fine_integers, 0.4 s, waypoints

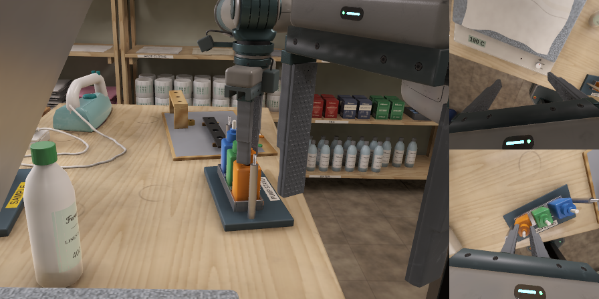R 492 150 982, 0 0 -100, -40 -91 0, 29. L 443 598 1110, 0 0 -100, 50 -86 0, 128. Base. Camera 545 895 1278, -1 -93 -36, -100 0 3
49178,14997,98162,30736,-6492,40,2873,44325,59842,110996,30328,8190,11,12800,0,0,0

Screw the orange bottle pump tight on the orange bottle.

49157,15093,97942,26001,-17562,40,2085,44339,59903,110943,30298,8183,-51,12800,-25,0,0
